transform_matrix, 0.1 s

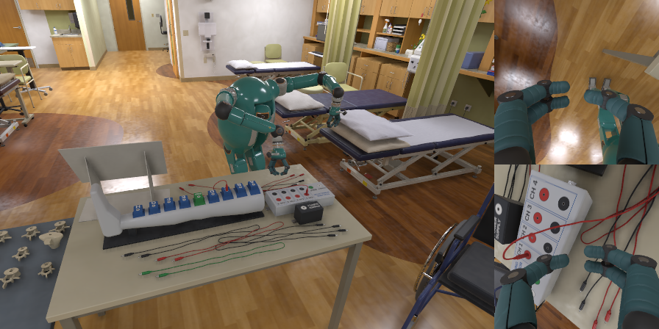R 554 -289 113, 36 -22 -91, -93 -10 -34, 19, tips 0 -19 130, 12 18 130, -12 18 131. L 443 343 195, 0 0 -100, 1 -100 0, 18, tips 0 18 129, 12 -17 131, -12 -17 131. Base. Camera 1408 -1298 912, -65 59 -49, 66 75 2
right matrix: 0.013 -0.934 0.356 0.554 -0.971 -0.097 -0.221 -0.289 0.241 -0.343 -0.908 0.113; gripper: 0.019; thumb: 0.000 -0.019 0.130; index: 0.012 0.018 0.130; middle: -0.012 0.018 0.131
left matrix: 1.000 0.010 0.002 0.443 0.010 -1.000 0.001 0.343 0.002 -0.001 -1.000 0.195; gripper: 0.018; thumb: 0.000 0.018 0.129; index: 0.012 -0.017 0.131; middle: -0.012 -0.017 0.131
base: 0.000 0.000 0.000

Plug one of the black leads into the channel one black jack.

right matrix: -0.111 -0.971 0.210 0.560 -0.988 0.085 -0.128 -0.242 0.107 -0.222 -0.969 0.096; thumb: 0.000 -0.018 0.130; index: 0.012 0.017 0.130
left matrix: 1.000 0.010 0.003 0.443 0.010 -1.000 0.000 0.342 0.003 0.000 -1.000 0.196; gripper: 0.019
